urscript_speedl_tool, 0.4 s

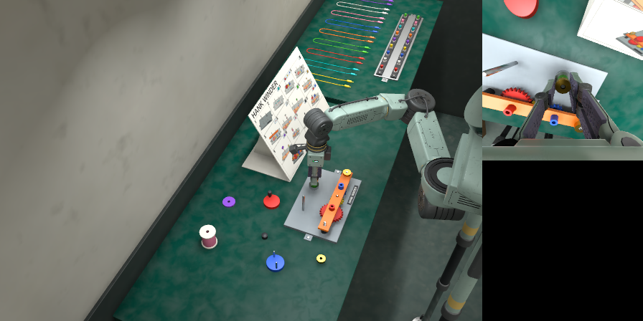R 169 1291 1129, 0 100 -1, 15 1 99, 25. Base. Camera 1361, -4 73 69, 100 6 0

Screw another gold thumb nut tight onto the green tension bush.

speedl(in_tool([-0.001, -0.001, -0.002, 0.01, 0.01, 2.23]), a=5)
rq_move(255)
set_base([0.000, 0.000, 0.000])
